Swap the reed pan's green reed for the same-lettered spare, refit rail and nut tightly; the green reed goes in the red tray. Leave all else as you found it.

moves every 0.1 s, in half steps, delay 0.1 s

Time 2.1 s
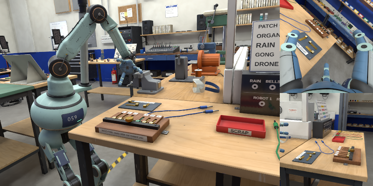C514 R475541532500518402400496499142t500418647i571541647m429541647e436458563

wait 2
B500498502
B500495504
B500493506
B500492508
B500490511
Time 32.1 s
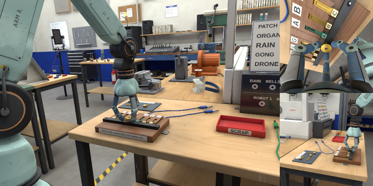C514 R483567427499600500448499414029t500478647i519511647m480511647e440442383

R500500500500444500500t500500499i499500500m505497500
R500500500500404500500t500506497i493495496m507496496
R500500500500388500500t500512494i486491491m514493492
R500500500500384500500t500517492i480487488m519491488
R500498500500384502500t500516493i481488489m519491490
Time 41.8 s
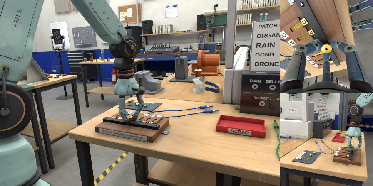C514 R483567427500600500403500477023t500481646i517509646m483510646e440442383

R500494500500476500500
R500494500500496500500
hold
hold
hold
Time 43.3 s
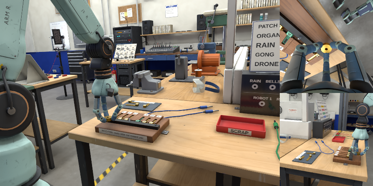C514 R463567425500600500401500515023t500481646i517510646m482510646e431438377

R500516500
hold
hold
R500500500
R500504500
R500508500
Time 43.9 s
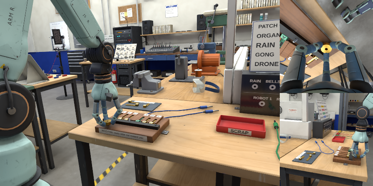C514 R462570425499600500401499516023t500481646i517510646m482510646e433439379

R500510500i482487489m518490490
R500510500
R500500500
hold
hold
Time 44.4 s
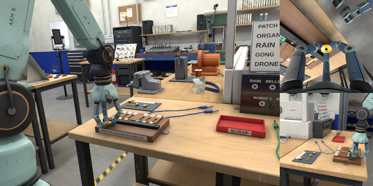C514 R462571425499600500401499516023t500481646i517509646m483510646e433440380

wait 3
Rt500514494i483489490m515490492
Rt500506498i492495497m507496497
Rt500499500i501500500m500501500
Rt500498500i502501500m498501500
Rt500496500i504502500m496502500
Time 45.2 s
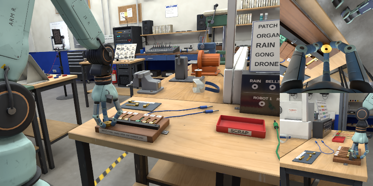C514 R462571426499600500401499516026t500479647i518510647m482511646e433440380

Rt500495500i505503500m495502500
Rm496502500
Ri502502500m499501500
hold
hold
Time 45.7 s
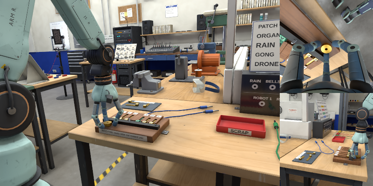C514 R462571425499600500401499516037t500474647i523513647m477513646e433440380

hold
R500486500500502500500
R500470500500506500500
R502468498500526498500
R504478499500552500500
R508488499502576500500
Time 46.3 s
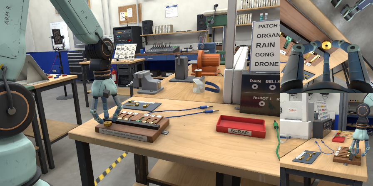C514 R463566425500600500405500530037t500474647i523513647m477513646e431438377

R510492500502592500500
R510494500500598500500
R512494500500602502500
R512496500502602502500
R510498500502604500500
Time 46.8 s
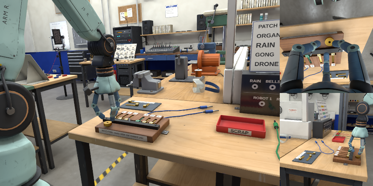C514 R466564425500600501463499593037t500474647i523513647m477513646e431438375

R510498500502604500500
R510498500502602500500
R512498500502602502500
R512500500502600502500
R512500500502600502500
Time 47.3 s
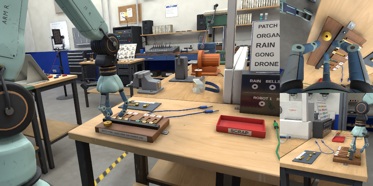C514 R469563425500600502556499583037t500474647i523513647m477513646e431438376

R512500500502602502500
R513500498504602501500
R513500498504602501500
R512498500502602502500
R512500500502600502500
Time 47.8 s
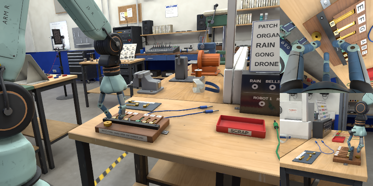C514 R472563425501600503600499501037t500474647i523513647m477513646e432438376

R512502500504602503500
R513500498504602503500
R514500499504602503500
R514502501504602503500
R514502501503602505500
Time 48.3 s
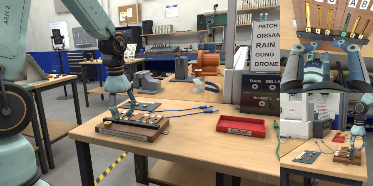C514 R476564425502600504557502418037t500474647i523513647m477513646e433439377

R516502501503602505500
R516502499504596503500
R516502499502588502500
R516502499502570502500
R516502501502550502500
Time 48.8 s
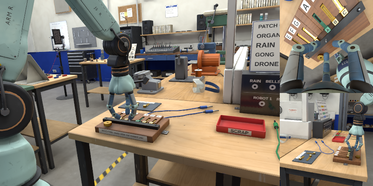C514 R480564425502600504472505404037t500474647i523513647m477513646e435440378

R510502500502528500500
R504502499500510500500
hold
hold
R500514500
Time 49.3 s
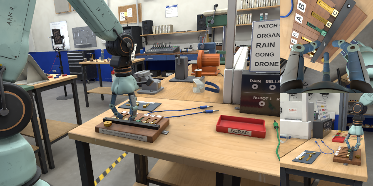C514 R482565425502600504456505411037t500474647i523513647m477513646e436440379

R500528500
R500528500
R500522500
R500514500
hold
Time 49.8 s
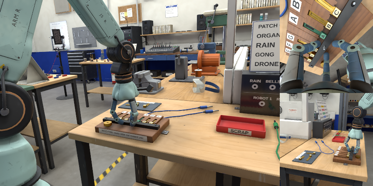C514 R482570425502600504456505410037t500474647i523513647m477513646e439442382

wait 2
Rt500504501i497498501m503498501
Rt500507500
Rt500507499
Rt500509497i496497499m504498500
Rt500509497i495497499m503498500
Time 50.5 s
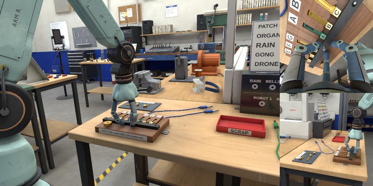C514 R482571425502600504456505410030t500479647i521512648m480512647e440442383

Rt500508498m503497500
Ri496496499m502496500
Ri496494499m502495500
Ri496493498m503493498
Ri496491497m505492497
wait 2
R500492500
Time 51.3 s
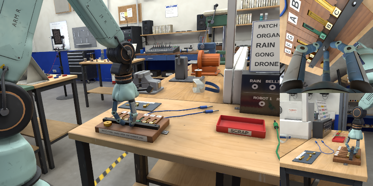C514 R482571425502600504456505410025t500479648i517510648m482510648e440442382

R502486502
R502484502
R500482500
R500482500
R502484502i499501500m501501500
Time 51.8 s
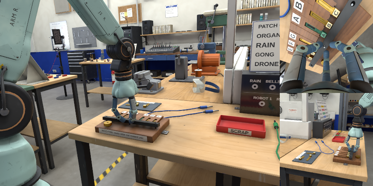C514 R482567425502600504456505410018t500483646i516508647m485508647e438441381

R502484502i499502500m500503500
R502482502t500504499i498503500m500503500
R504478499t500504498m500502499
R510476492t500504499i500499500m500499500
R528476479
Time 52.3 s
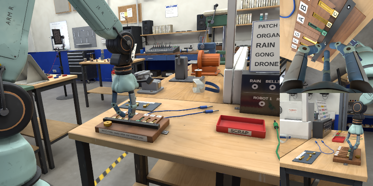C514 R483562425502600504456505410016t500488645i514511647m485510647e436440378

R537480476
R521490486
hold
hold
R500500500t500486502i506503500m494503500
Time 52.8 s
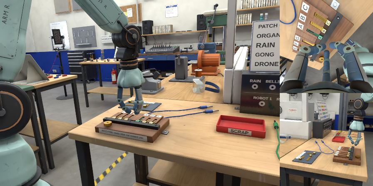C514 R488558422502600505456505410013t500490644i514509647m485509647e435439376

R500502502t500483502i508504500m492504500
R488514508
R475526516
R472528517i502501500
R477524516
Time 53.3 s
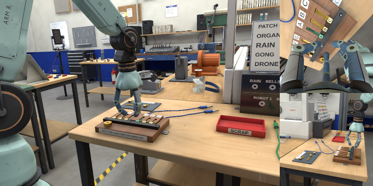C514 R485562424502600504456505410036t500474646i522513647m478513647e436440378

R486514510
R495504503
hold
hold
R500514498500500502500
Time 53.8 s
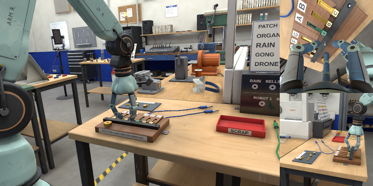C514 R482564425502600504456505410037t500473646i523513647m477513647e436440379

R499528496
R498530498
R500524500
R500514500
hold
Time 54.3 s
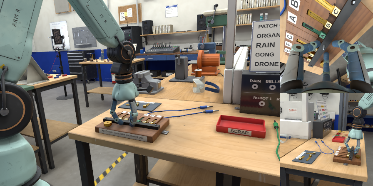C514 R482571425501600504456504410037t500473646i523513647m477513647e439442382

hold
hold
Rt500504501i497498501m503498501
Rt500506500
Rt500507499m503498500
Rt500508498i496497499m505497499
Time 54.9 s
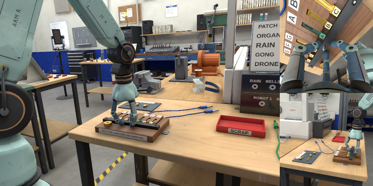C514 R482571425501600504456504410031t500477647i521512648m480512648e440442383

Rt500507499i495497499m505497499
Ri495497499
Ri496497499m504497499
Ri496496499m504496499
Ri496495498m504495498
Ri496494498m504494498
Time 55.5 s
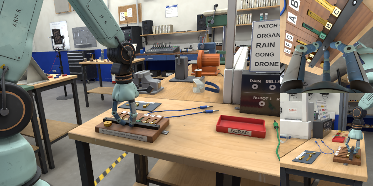C514 R482571425501600504456504410023t500478648i515510647m485510647e440442383

Ri496493497m504493497
Rm503493497
hold
R500494500
R500486500
R500482500
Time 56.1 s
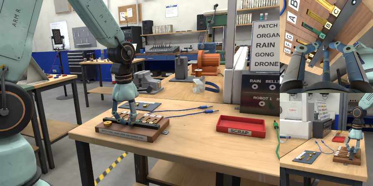C514 R482570425501600504456504410021t500476649i514508646m486508646e439442382

R500482500
R500484500
R502484500
R502482500
R500482500
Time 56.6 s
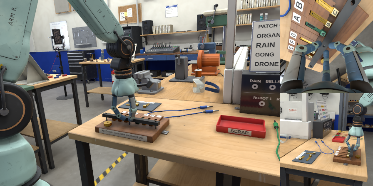C514 R482566425501600504456504410021t500476649i514508646m486508646e437440380

R503480496
R512476492
R530474481
R551476467
R570482452502500500500
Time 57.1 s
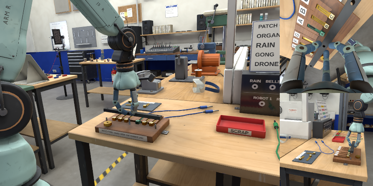C514 R485560423501600504456504410021t500476649i514508646m486508646e435439377

R584490442
R591498440500500498500
R591504440
R591508440
R591512440501500496500
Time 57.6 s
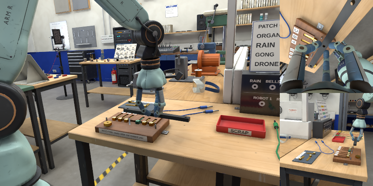C514 R508557408501600506456506411021t500476649i514508646m486508646e444441376

R591518438
R587522439
R584532444
R576542451
R549550468
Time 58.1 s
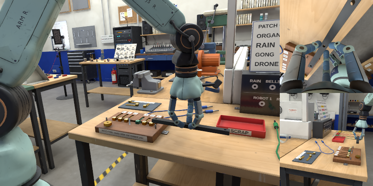C514 R532563392502600507456507411021t500476649i514508646m486508646e462448375

R523556484
R507546495
R500534500500500498500
R500518502
hold
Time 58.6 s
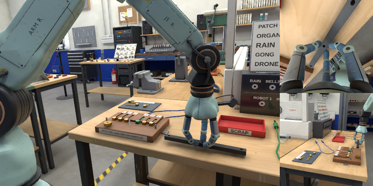C514 R539576387502600507456507411021t500476649i514508646m486508646e473455375

hold
hold
R500502500
R500508500
R500510500
R500510500
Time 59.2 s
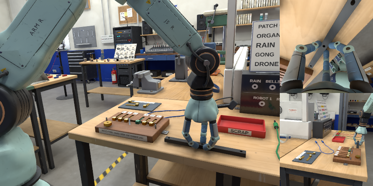C514 R539577387503600507456507411021t500476649i513508646m486508646e473455376

R500498500
hold
R500500500
hold
hold
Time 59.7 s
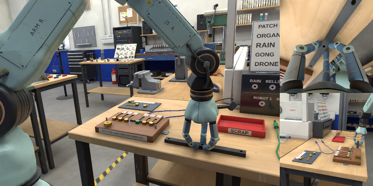C514 R539577387503600507456507411021t500476649i513508646m486508646e473455376

hold
Rt500506498i501501501m499501501
Rt500502499i501500500m499500500
Rt500498500i501500500m499500500
Rt500496500i503500499m497500499
Rt500495500i506502500m495502500
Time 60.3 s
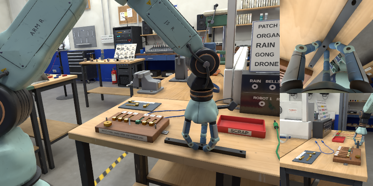C514 R539577387503600507456507411023t500475649i514509646m486509646e473455376

Rt500489498i514507500m487507500
Rt500493498i512507501m488507501
Rt500497499
hold
Rt500501500
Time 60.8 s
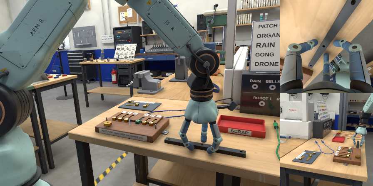C514 R539577387503600507456507411048t500466647i527516646m473516646e473455376

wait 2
R500496500i501500500
R500478500
R495460503500494500500
R481448513498474498500
R467446524497450495500
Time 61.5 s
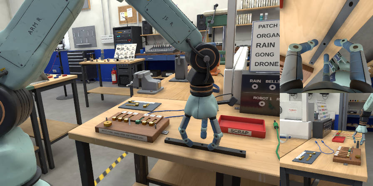C514 R538573387503600507457508410050t500466647i529516647m472516647e470453375

R450454538497424495500
R436466549497404495500
R429478552495396495500
R427484554495396493500
R426490557497398495500
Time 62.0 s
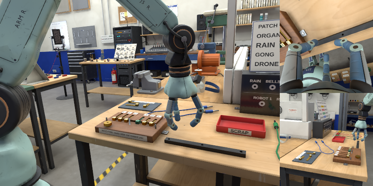C514 R524562398503600506530505405050t500466647i529516647m472516647e455445377

R422496559497396495500
R417502562497396495500
R415508565497400495500
R417514562496416497500
R427518556498434498500
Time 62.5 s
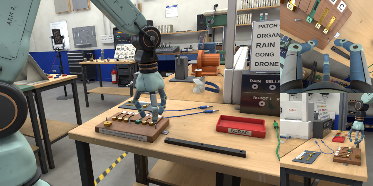C514 R502561414503600506596498472050t500466647i529516647m472516647e442441378

R445520543500460500500
R462516530502480500500
R481510513
hold
hold
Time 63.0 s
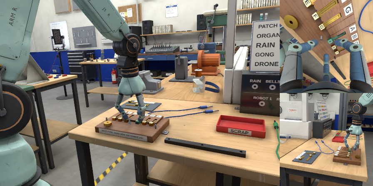C514 R488565424503600506600497507050t500466647i529516647m472516647e439441380

hold
R502510502
R501522504498500502500
R502524502
R502518500
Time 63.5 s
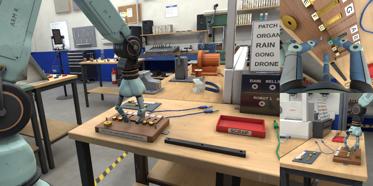C514 R489567424502600505600497506050t500466647i529516647m472516647e441442382

R498510498
hold
R497500493
R496500489
R492502486
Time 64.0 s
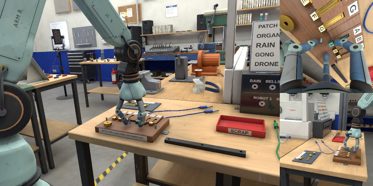C514 R488570424502600505600498506050t500466647i529516647m472516647e442443383

R492502486
R492502486
R494502487
R496500491
R498498498
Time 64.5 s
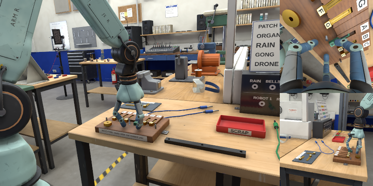C514 R486570420502600505600498506050t500466647i529516647m472516647e440441381

R502494502
R503490507
hold
R502498502
hold
